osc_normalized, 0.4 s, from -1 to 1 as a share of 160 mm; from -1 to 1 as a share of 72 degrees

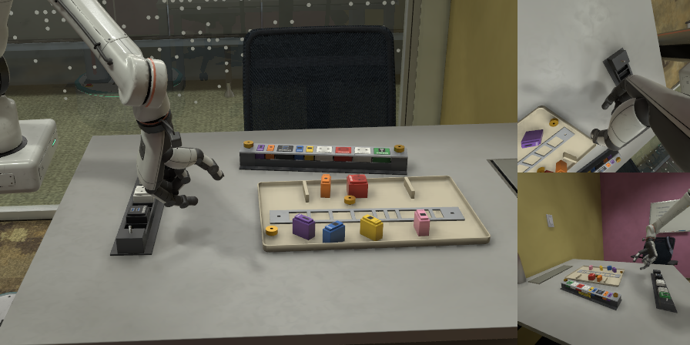R 554 -287 108, 70 40 -59, -68 10 -73, 36, tips 22 27 176, 22 106 178, 9 62 105, -14 57 94, -30 55 84. Base. Camera 558 -1625 741, 8 91 -41, 100 -9 -2

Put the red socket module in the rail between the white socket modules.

[0.283, 0.026, 0.000, -0.141, -0.065, 0.303, 0.48, 0.000, 0.000, 0.000, 0.000, 0.000, 0.000, 0.000, 0.000, 0.000, 0.000, 0.000, 0.000, 0.000, 0.000, 0.000, 0.000, 0.000, 0.000]
